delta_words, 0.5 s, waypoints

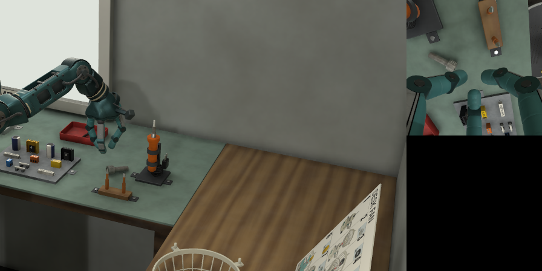R -209 853 1679, 4 100 3, -88 5 -47, 21, tips 0 -19 152, 16 9 152, -16 10 153. Camera 976, 3 43 90, 100 -8 0

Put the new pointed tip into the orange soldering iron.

R right 16 down 22 near 50 tipnear 2 cw 6 tipleft 2 close 1t500500500i499500500m500500500
